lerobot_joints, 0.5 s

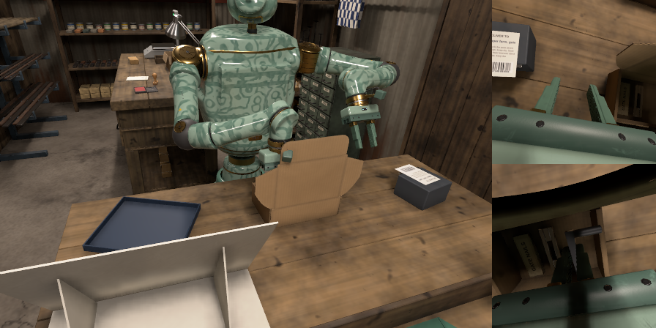R joints 66 15 -55 90 100 -136 108, 540 -79 93, 13 0 -99, -2 -100 0, 9. L joints 86 58 -78 129 82 -97 98, 513 229 179, 58 -2 -81, -4 -100 0, 44. Torso joints 287. Base. Camera 1201 -439 583, -82 31 -48, 35 94 2
{"right_j1.pos": 66.4, "right_j2.pos": 15.1, "right_j3.pos": -55.3, "right_j4.pos": 89.6, "right_j5.pos": 99.7, "right_j6.pos": -135.8, "right_j7.pos": 107.8, "right_grip.pos": 8, "left_j1.pos": 86.0, "left_j2.pos": 58.2, "left_j3.pos": -78.0, "left_j4.pos": 128.5, "left_j5.pos": 81.5, "left_j6.pos": -97.1, "left_j7.pos": 98.0, "left_grip.pos": 40, "t1.pos": 287.0, "forward.pos": 0.0, "left.pos": 0.0, "turn_left.pos": 0.0}

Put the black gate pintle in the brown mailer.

{"right_j1.pos": 58.5, "right_j2.pos": 11.3, "right_j3.pos": -55.4, "right_j4.pos": 81.9, "right_j5.pos": 81.5, "right_j6.pos": -122.1, "right_j7.pos": 95.0, "right_grip.pos": 19, "left_j1.pos": 86.0, "left_j2.pos": 58.3, "left_j3.pos": -77.9, "left_j4.pos": 128.6, "left_j5.pos": 81.5, "left_j6.pos": -97.0, "left_j7.pos": 97.9, "left_grip.pos": 40, "t1.pos": 287.0, "forward.pos": 0.0, "left.pos": 0.0, "turn_left.pos": 0.0}
